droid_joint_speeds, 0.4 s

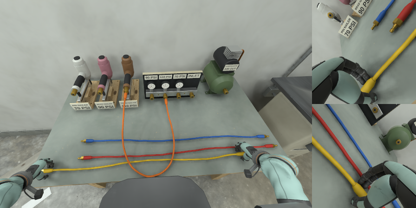R joints -29 23 14 121 45 -63 6, 266 -418 13, 3 -15 -99, 100 3 3, 26, tips 12 20 104, 20 58 105, 5 59 105. L joints -35 31 15 118 47 -55 9, 238 463 13, 2 16 -99, -100 -3 -3, 26, tips 12 -20 105, 20 -59 105, 6 -58 105. Torso joints 338. Base. Head -3 49. Camera 88 -4 642, 62 -4 -78, -5 -100 0

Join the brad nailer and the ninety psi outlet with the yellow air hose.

[0.00, 0.00, 0.00, 0.00, 0.00, 0.00, 0.00, 0.77, 0.002, 0.014, 0.002, 0.000, -0.013, 0.000, 0.000, -0.010, 0.000, 0.00, 0.00, 0.00, 0.00, 0.00, 0.00, 0.00, 0.78, 0.000, -0.011, 0.001, 0.000, 0.014, 0.000, 0.000, 0.010, 0.000, 0.000, 0.000, 0.000, 0.000, 0.00, 0.00]
